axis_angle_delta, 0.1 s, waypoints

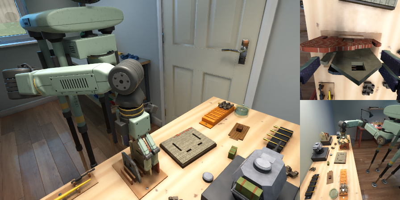R 656 -176 72, 0 0 -100, 100 -6 0, 112. Camera 961 -397 444, -64 61 -46, 71 70 -7

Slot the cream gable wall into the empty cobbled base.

position: 0.0 0.0 0.0; rotation: -0.57 -0.46 0.69 0.1; gripper: 9.2
